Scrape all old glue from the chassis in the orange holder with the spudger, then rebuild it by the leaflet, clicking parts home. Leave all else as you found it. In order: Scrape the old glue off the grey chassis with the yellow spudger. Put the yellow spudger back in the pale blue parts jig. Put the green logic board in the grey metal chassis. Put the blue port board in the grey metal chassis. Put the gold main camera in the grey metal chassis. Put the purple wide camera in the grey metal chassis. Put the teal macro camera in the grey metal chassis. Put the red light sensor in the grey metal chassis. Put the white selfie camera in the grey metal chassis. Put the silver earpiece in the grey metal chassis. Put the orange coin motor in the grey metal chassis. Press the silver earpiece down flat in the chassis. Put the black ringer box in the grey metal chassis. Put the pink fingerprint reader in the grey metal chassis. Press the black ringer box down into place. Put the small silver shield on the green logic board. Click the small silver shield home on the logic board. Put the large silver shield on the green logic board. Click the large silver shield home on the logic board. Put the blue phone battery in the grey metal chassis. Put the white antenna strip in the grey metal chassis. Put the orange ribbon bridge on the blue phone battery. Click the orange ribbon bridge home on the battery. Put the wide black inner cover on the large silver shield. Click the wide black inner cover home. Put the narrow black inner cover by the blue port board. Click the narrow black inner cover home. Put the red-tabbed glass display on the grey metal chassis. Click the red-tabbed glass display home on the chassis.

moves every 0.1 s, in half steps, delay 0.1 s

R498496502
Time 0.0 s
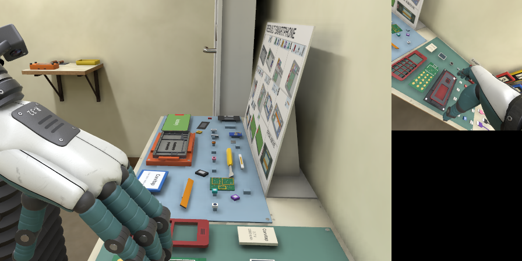C520 R473546304500600500600500499096t515488623i521606624m504606625r487607622l472604602e373523307

Rm500498500
Ri498500500m500481499r500489501l500498501
Ri496500500m500456485r500458494l502476507
Ri495500500m502445462r502437467l506446496
Rm502460456r503450448l507439468
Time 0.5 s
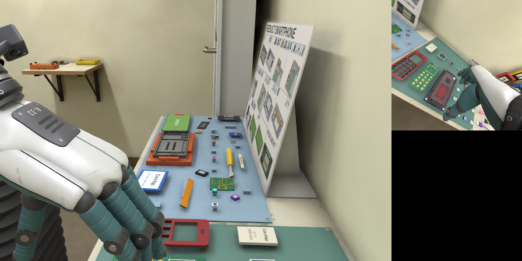C520 R473546304500600500600500499080t515488623i517606624m504561609r488562613l474576609e373523307

Ri498500500l505462455
Rl501489465
Rm500499494l500500486
Rm500500495r500501495l501500495
R498492502l501501497
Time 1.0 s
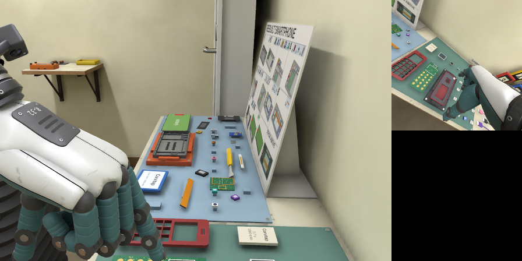C520 R473546304500600500600500499072t515488623i515605624m506543576r490540569l479538562e373523307

R496480502l500501497e502494502
R496468502500500498500l500501499e504492508
R496456502e511490513
R496450502e517490517
R498442502e521488519
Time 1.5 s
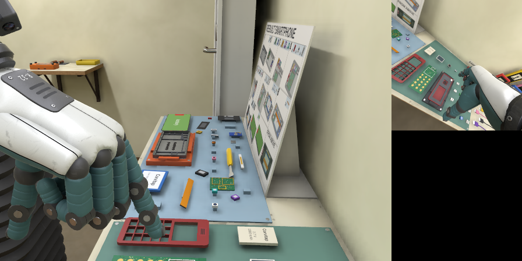C520 R473538304501600500600499499072t515488623i515605624m506544574r490540566l479539560e374521308

R498446502e519482517
R498456504e513478515
R498456502e511474513
R498456502e511472513
R498458504e509472511
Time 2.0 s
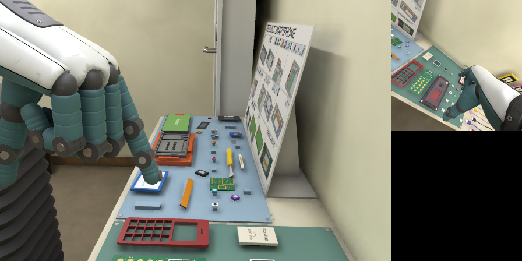C520 R473524304501600500600499499072t515488623i515606624m506544574r490540566l479539560e379515313

R500456502e509470511
R498454502e509466511
R498456502e507466510
R498462502e504468508
R498462502e504468508
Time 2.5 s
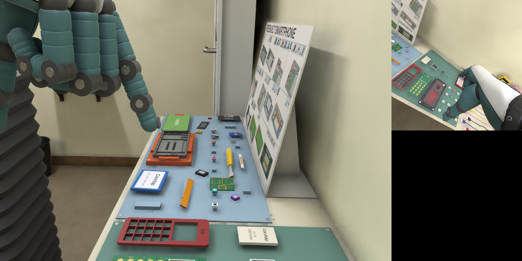C520 R473515304501600500600499499072t515488623i515606624m506544574r490540566l479539560e381508316

R498462502e503466508
R498462502e502464506
R498460504e503464508
R498460504e504464506
R498466502e502466506
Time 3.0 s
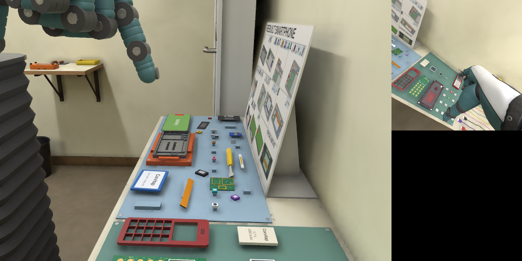C520 R473505304500600500600500499072t515488623i515606624m506544574r490540566l479539560e382499318

R498478502e496470504
R498490502e494480502
R498494502500500500500
hold
hold
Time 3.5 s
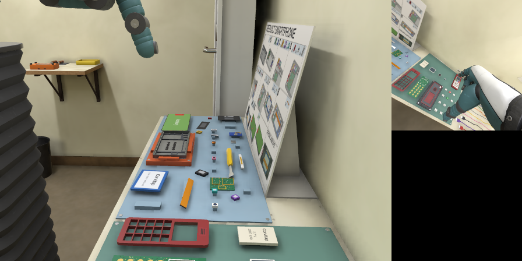C520 R473502304500600500600500499072t515488623i515606624m506544574r490540566l479539560e381493318

hold
R497500520t500504501i500496501
R493510543500502500500t500512501i500489501
R489522573500504500500t500512501i500487501
R484528595498506500500t500511499i500487495
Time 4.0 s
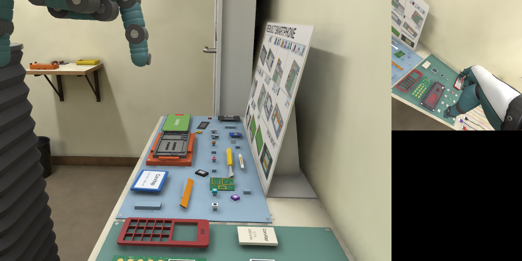C520 R472504310500600500600500498059t515496624i515597625m506544574r490540566l479539560e380495319

R483534611498508500500t500510493i500487487
R483536617500510500500t500512486i500487483
R484540619502510502500t501511484i501490488
R483540615500510502500t501512489i501490495
R485536613500510500500t501512494i501490499
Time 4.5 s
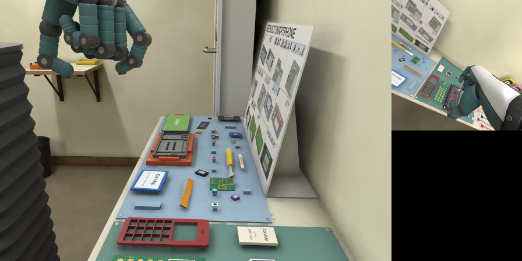C520 R467516342500600500599500489028t516516608i516574608m506544574r490540566l479539560e383519341

R485534611500508500500t501510498i502489500
R485534607498506502500t501509499i501495500
R485536605498506502500t501506500i501496500
R487528585t500505500i500498500
R490518559500502500500t499498499i500495498r500500499l500500499
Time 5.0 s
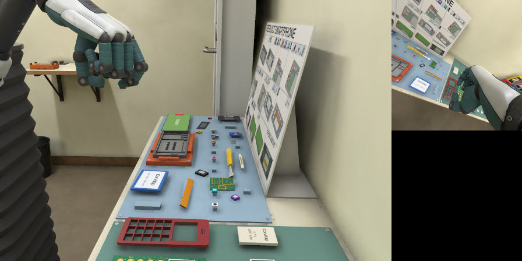C520 R464526369500600500599500483009t518530606i518564608m506543574r490540566l479539560e386533385

R494508530500502500500t500496500i500499500r500499500
R497500510t500501499i500496499r500500499
Rt501512496i502490495m500500497r500500497l500500498
Rt500503500i499500500m500500501r499500500l500500501
Ri499504502m500500501r500500501l500500501
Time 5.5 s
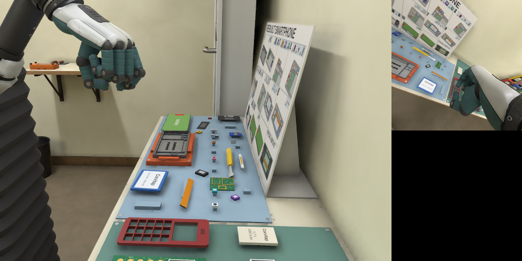C520 R463527372500600500598500482001t518534604i519557605m506543572r490540564l479539558e385533392

hold
R498496504
R498494506
hold
hold
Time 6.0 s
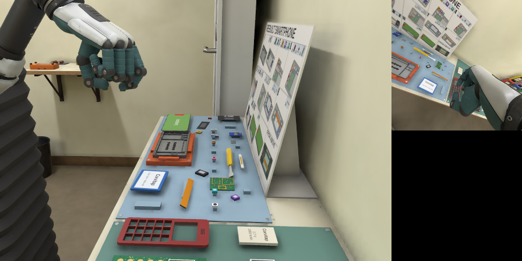C520 R463527373500600500598500482008t517531606i518563608m506543574r490540566l478539560e386533393

hold
B501504502
B503514507
B506528513
B509542519
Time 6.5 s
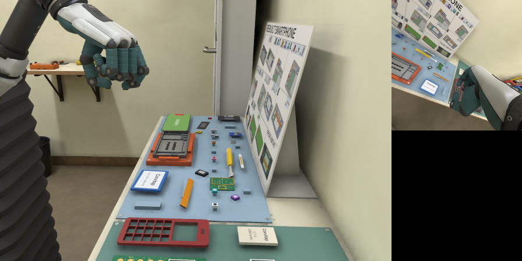C520 R465527380500600500599500484008t517531606i518563608m506543574r490540566l478539560e388533401

B511552524
B512557527
B512555526
B511549523
B508538519
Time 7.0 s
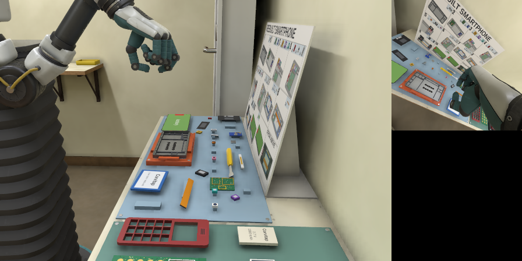C520 R476527422500600499600500493008t517531606i518563608m506543574r490540566l478539560e396533432

B505525513
hold
hold
hold
hold
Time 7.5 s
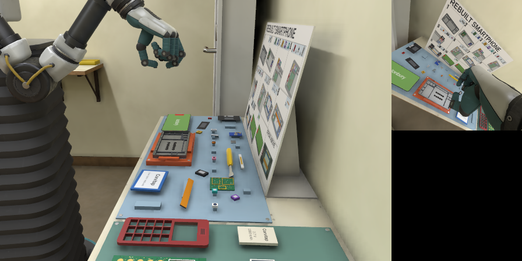C520 R477527429500600500600500495008t517531606i518563608m506543574r490540566l478539560e398533438

hold
hold
hold
hold
hold
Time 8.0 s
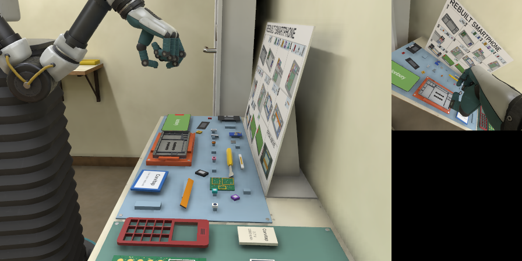C520 R477527431500600500600500496008t517531606i518563608m506543574r490540566l478539560e398533440

R498496500
hold
hold
hold
R498498502
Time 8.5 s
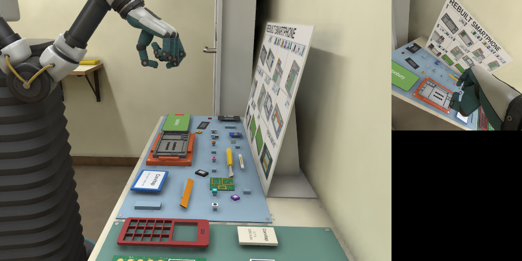C520 R477526430500600500600500495008t517531606i518563608m506543574r490540566l478539560e398533440

hold
hold
hold
R512496493
R531496482500500498500
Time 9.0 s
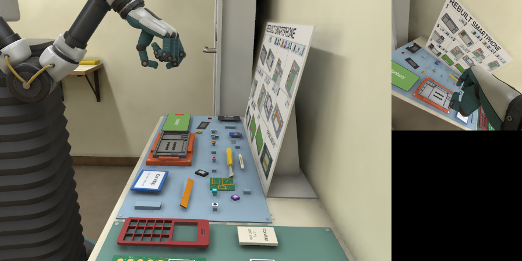C520 R478527430500600500600500496008t517531606i518563608m506543574r490540566l478539560e398533438

R554496467500500496500
R573498453500500494500
R587496444499502492500
R591496442499502490500
R593496442499502490500
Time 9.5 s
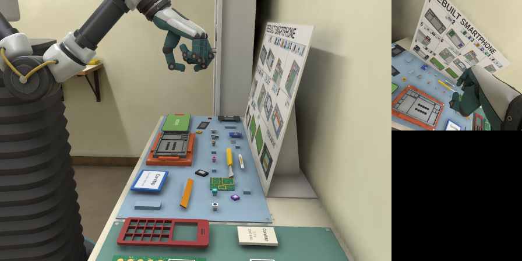C520 R495527418504600500600496495008t517530606i518563608m506543574r490540566l478539560e406529424

R591502442499500488500
R575526453499500488500
R552558467499502488500
R525588484499502488500
R504606496499502488500
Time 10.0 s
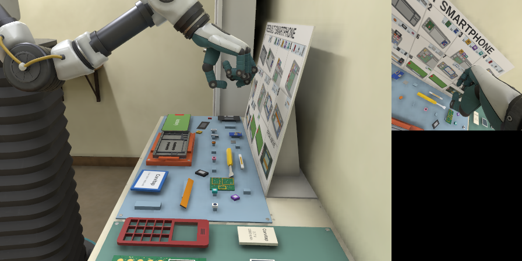C520 R516538405513599499599487494008t517530606i518563608m506543574r490540566l478539560e412524413

R494612504499500490500
R494608504497500490500
R496592504
R498576502500500494500
R498552502
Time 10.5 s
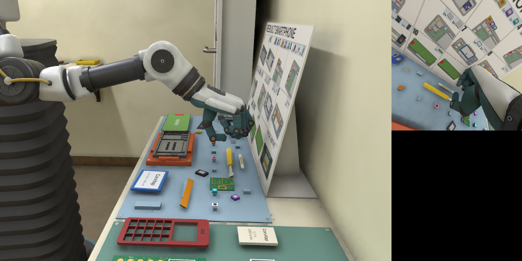C520 R516564406520598499598480494008t517530606i518563608m506543574r490540566l478539560e403530415

R496534502
R498512502
hold
hold
hold
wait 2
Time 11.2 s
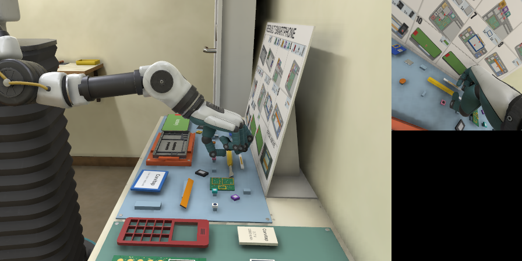C520 R516570405521598499598479494008t517530606i518563608m506543574r490540566l478539560e403530416

hold
hold
R498496500
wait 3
R498506504
R498516506
R498518504
R498512502
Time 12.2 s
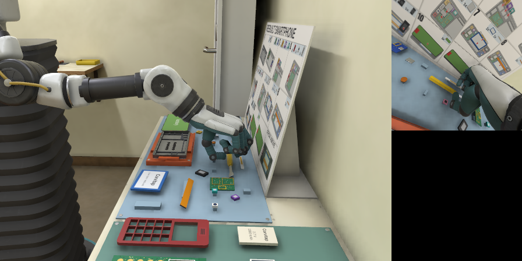C520 R516573406521598499598479494008t517530606i518563608m506543574r490540566l478539560e403530417

R496506500
R496504500
R492500501
R490498503
R488496503
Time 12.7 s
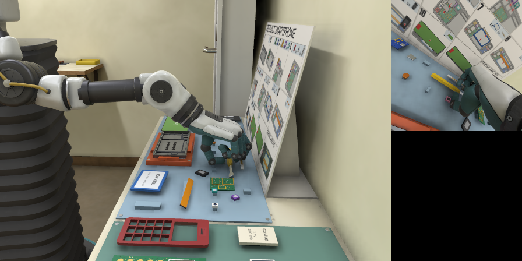C520 R515574406521598499598479494008t517530606i518563608m506543574r490540566l478539560e402531417

R488498503
R490498503
hold
R496496500
R498496500
R500496502
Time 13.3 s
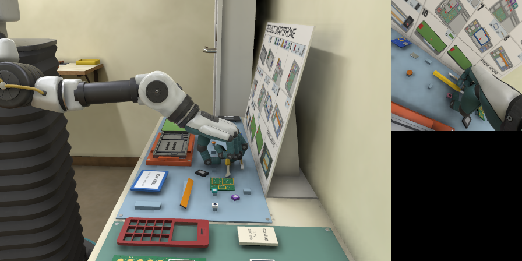C520 R513575406521598499598479494008t517530606i518563608m506543574r490540566l478539560e400532416

R504496502
hold
hold
hold
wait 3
R500498500508506499500
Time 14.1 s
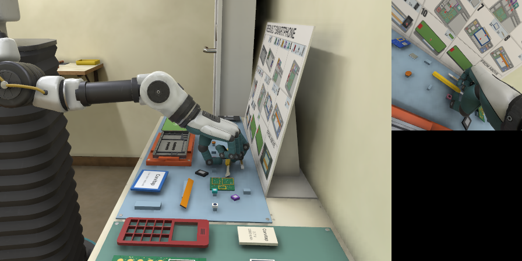C520 R514575406521598499598479494008t517530606i518563608m506543574r490540566l478539560e401532417

R502500498514510499500
R500502498510506499500
R498502500
hold
R498500502t500505501i501495500
hold
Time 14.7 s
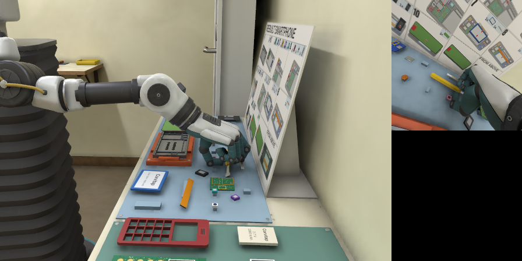C520 R514575406521598504597479488007t517531606i518563608m506543574r490540566l478539560e401531416

Rt500504500i500495500
Rt500503500i500495500
Ri500499500
R498500502t501502498i501495497
Rt502513491i503485490m500500498r500500497l500500498
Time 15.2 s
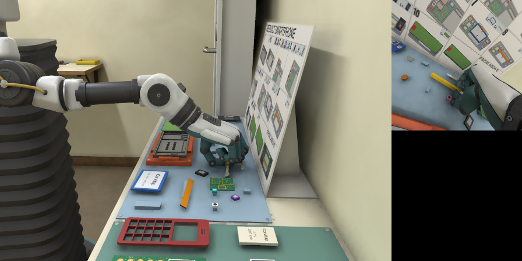C520 R514575406521598504597479488000t517535607i518558609m506543574r490540566l478539560e401531416

Rt503522484i505478482m500500497l501500497
Rt503523484i505476481m500500497r500500497
Rt503524484i505475480m500500497r500500497l501501497
Rm500500497r500500497
Ri506474479m500500497r500500497l500500498
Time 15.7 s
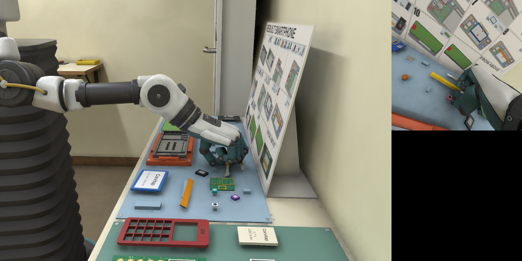C520 R514576406521598504597479488000t518537605i519557609m506543570r490540562l479540556e401531416

Ri506474478m500500497r500500497l500500498
hold
Rm500500497r500501498l500501498
hold
hold
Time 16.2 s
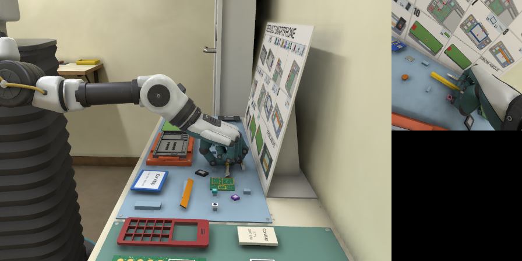C520 R514576406521598504597479488000t518537605i518558609m506543565r491541558l479540553e401531416

Rt503523485m500501498r499501499l500501499
hold
R498490502
R498476502m500501499r500501499
R500452502498500504500
R500426502499498508500
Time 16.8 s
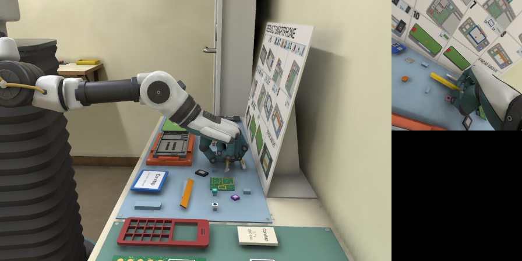C520 R514572406520598504597481488000t518537605i518558609m506545562r490542556l478541551e401531415

R485418509497496512500
R455434525495494516500
R430458536495494518500
R415480543495494518500
R417494543497496516500
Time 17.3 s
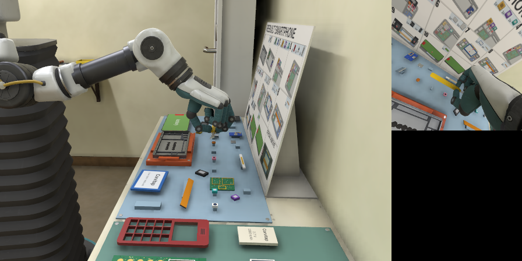C520 R501558412506600501600494493000t518537605i518558609m506545562r490542556l478541551e397533417

R430498536497498512500t502522485i506474477r500501499
R446498527499498508500
R461498520
R479498511
hold
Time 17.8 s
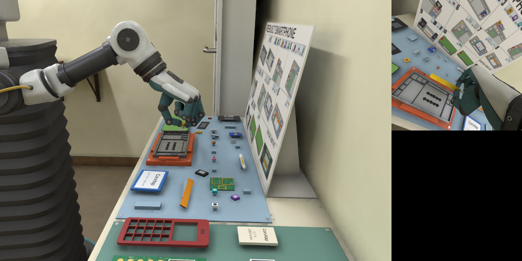C520 R488558418500600500600500495000t518537605i519557609m506545562r490543556l478541551e389537421

hold
R498498502500500502500
hold
hold
Rt502522486i506474476
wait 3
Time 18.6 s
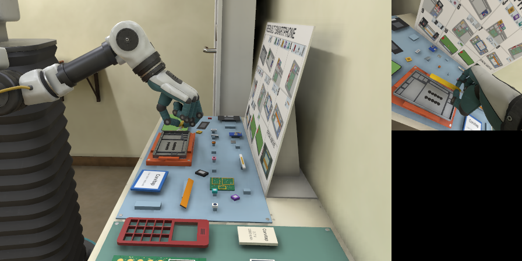C520 R488558418499600500600501495000t518537605i519557609m506545562r490543556l478541551e389537421

hold
R498498502
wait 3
R499494512510500499500
R497492520524500498500
R494490526542500497500
R492490531558500494500
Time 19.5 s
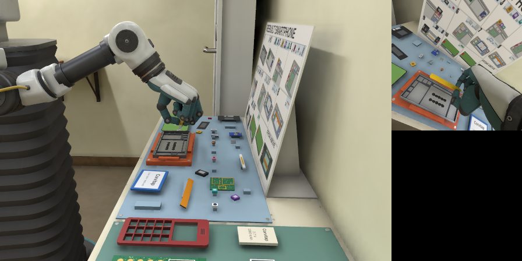C520 R488557423500599517600501495000t518537605i519557609m506545562r490543556l478541551e388537416

R492488535568500494500t502522487i507473475
R492490535572500495500
R492492535572498497500
R492494535574500497500
R492494537574500495500
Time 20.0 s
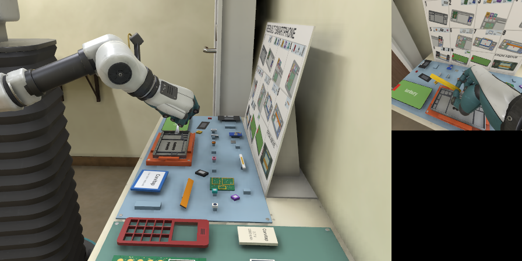C520 R486555434503569572600500496000t518537606i518557609m506545562r490543556l478541551e380533396

R494498536570500496500
R494504536564502496500
R496510532552502497500
R497518522530500498500
R499522510512500499500
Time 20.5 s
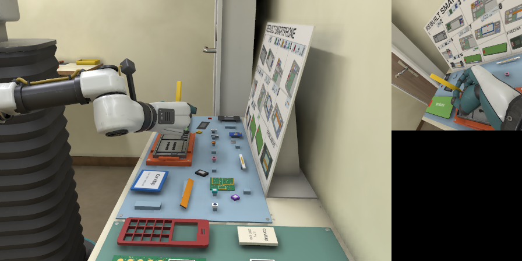C520 R485556443504527596600500495000t518537606i518557609m506545562r490543556l478541551e378532394

R498520504
R498516502
R500512502
R500508500
R497508490
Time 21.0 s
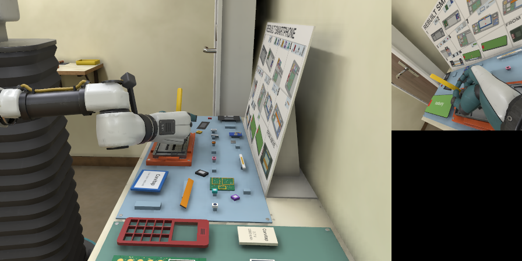C520 R485560443505525597600499495000t518537606i518557609m506545562r490543556l478541551e380533396

R497506478
R496504472
R496504472
R496504474
R496504474
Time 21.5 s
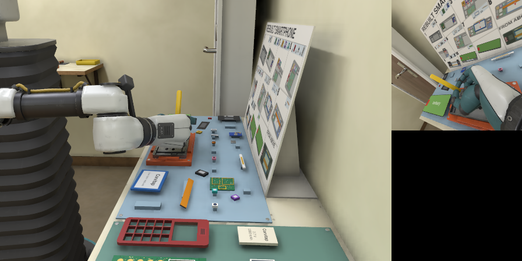C520 R485560437505525597600499495000t518537606i518557608m506545562r490543556l478541551e380531391

R496504474
R496504474
R496504472
R496504474
R493504484
